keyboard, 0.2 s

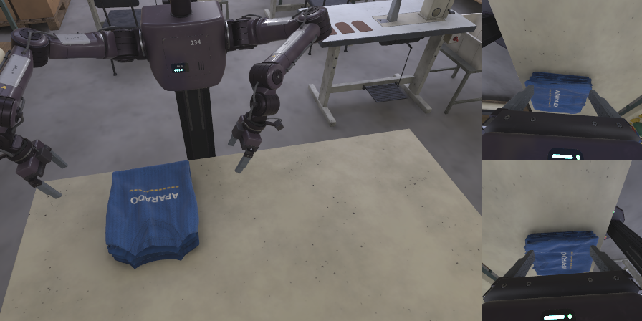R -551 757 634, 34 94 7, -21 0 98, 110. L -23 757 730, -41 91 -9, 20 0 -98, 110. Base. Camera 1000, -1 73 68, 100 1 0

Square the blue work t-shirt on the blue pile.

esc
